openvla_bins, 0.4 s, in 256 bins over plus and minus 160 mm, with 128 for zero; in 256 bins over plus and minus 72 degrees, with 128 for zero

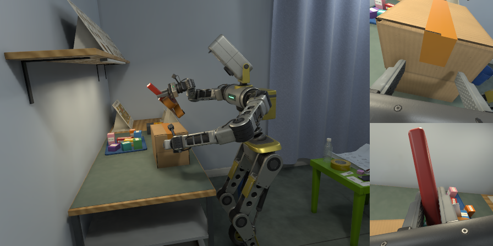R -166 -178 1559, -95 31 8, -14 -61 78, 22. L -63 115 1305, -18 13 98, 98 -10 19, 83. Base. Camera 556, -6 -97 -23

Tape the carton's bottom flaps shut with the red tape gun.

121 182 192 111 157 107 1 128 128 128 128 128 128 192 128 128 128
